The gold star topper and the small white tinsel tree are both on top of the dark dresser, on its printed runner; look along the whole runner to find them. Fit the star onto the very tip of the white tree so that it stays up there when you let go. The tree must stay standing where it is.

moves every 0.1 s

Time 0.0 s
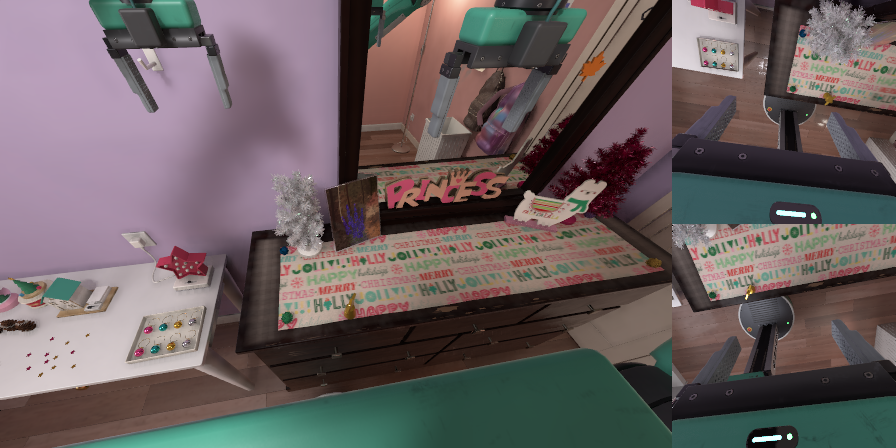C547 R551538332500600500599500516110e630499286 L439537352499600500599501515110e381497280

R500499498 L500499498500500500460
L503504495501501500500
L508511491502502500500
L515519486504503500500
L520526482505505501500
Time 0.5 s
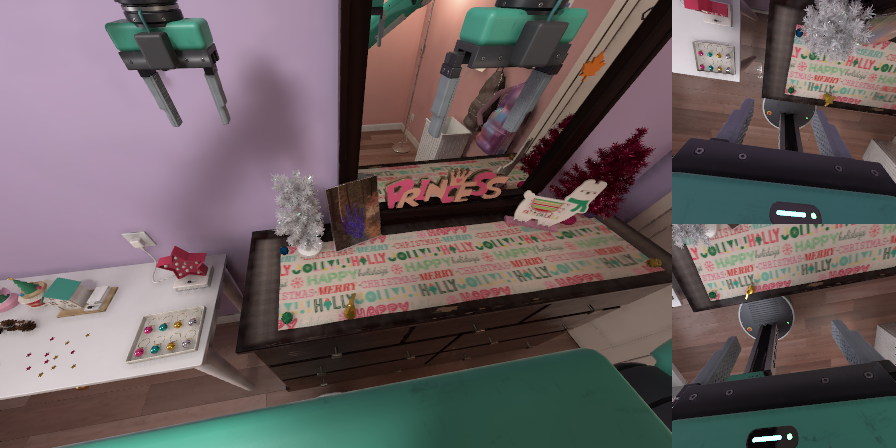C547 R551538332500600499599500516110e630500285 L444544348499600504599501511070e380498279

L524531478506506501500e496502498
L528535476507507500500e498501499
L529536476507507500500
L528537476507507500500
L528537476507507499500
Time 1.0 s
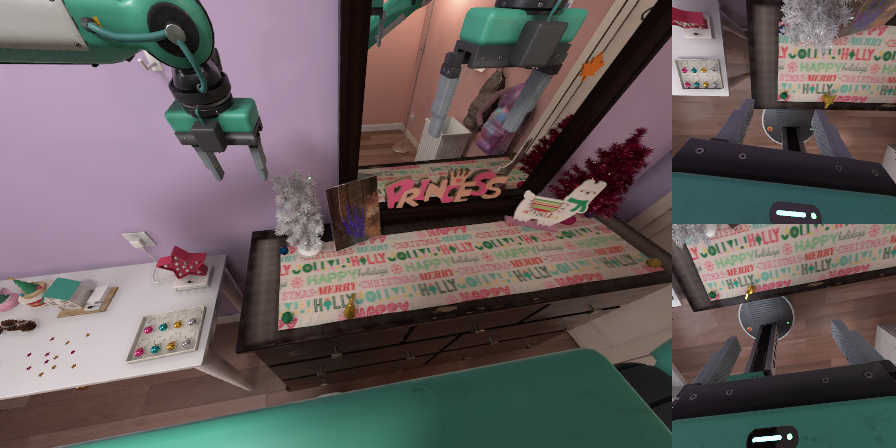C547 R551538332500600499599500516110e630500286 L459564336499599517600501498070e379499280

L529537477507507499500e509500509
R499499499 L529537477507507499500e514498512
L529537477507507499500e517499515
L529538477507507499500
L528539478507507499500
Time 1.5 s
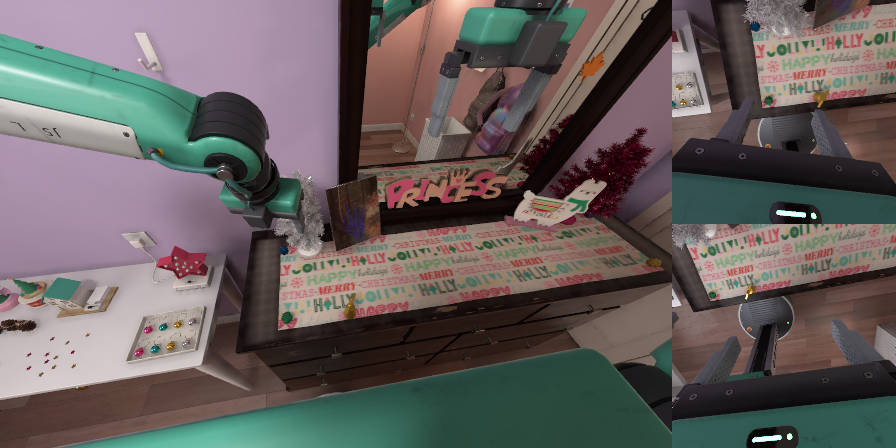C547 R551538332500600500599500516110e630499286 L476585323504595530599501485070e387498287

L528539479507507498500
L528539479507507498500
L527539479507507498500e540508528
L527540480507507498500
L527541482507507498500
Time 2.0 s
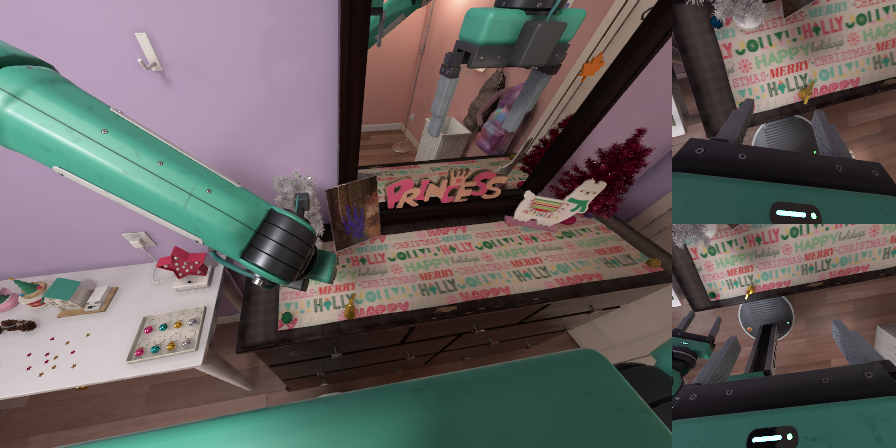C547 R551538332500600500599500516110e630499286 L491607313512590541596500472070e407502302

L527542483507506498500
L526543485507507497500
L525544487507507497500
L521541491506506497500
L516536495505506498500
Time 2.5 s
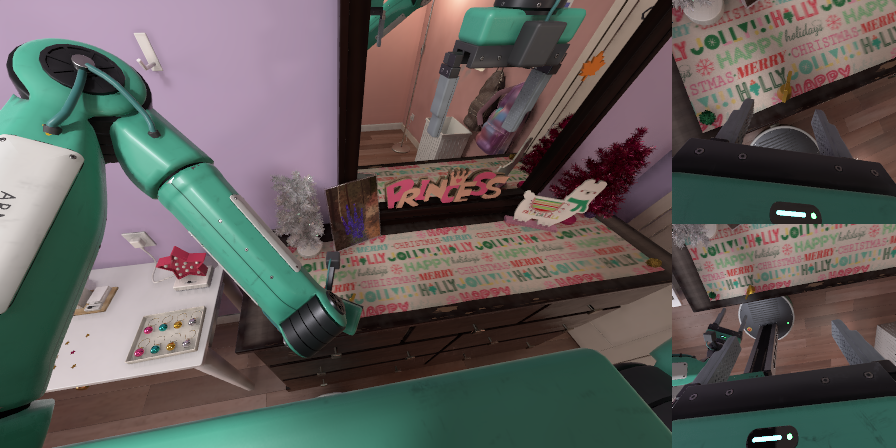C547 R551538332500600499599500516110e629499286 L504631306521584549592500461070e431524318

L511529499504505498500e518529510
L506520502503503498500
L502511502502502499500
hold
hold
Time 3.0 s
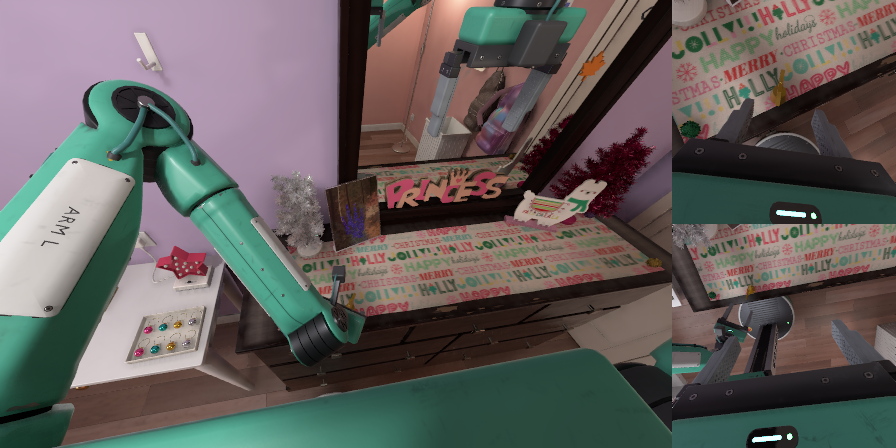C547 R551538332500600500599500516110e630499286 L507638307525582552590500457070e436534322

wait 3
L499499498
hold
L499499498
L499499498
hold
L499501500
L500507504
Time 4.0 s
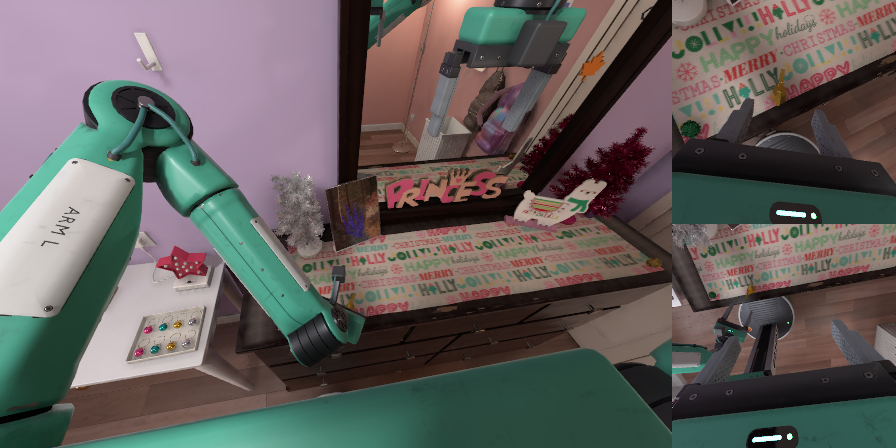C547 R551538332500600500599500516110e629499286 L507639307525582552590500457070e436534322

L500514508
L501521513
L503526517500501500464
L505528518
L506526516e497527504
